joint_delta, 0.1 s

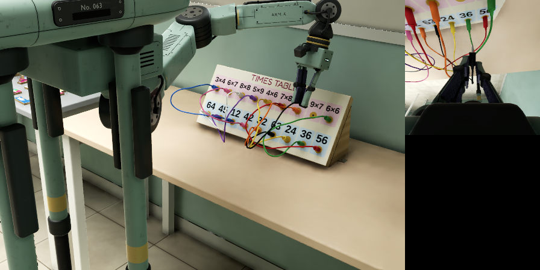R joints -23 109 88 76 -120 -107 -49, 721 -164 213, -26 4 -96, -15 -99 0, 13. Torso joints 620. Base. Camera -420 -721 636, 71 57 -40, 64 -77 3

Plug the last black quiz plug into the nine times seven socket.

R549469540370512483515487 B500500500
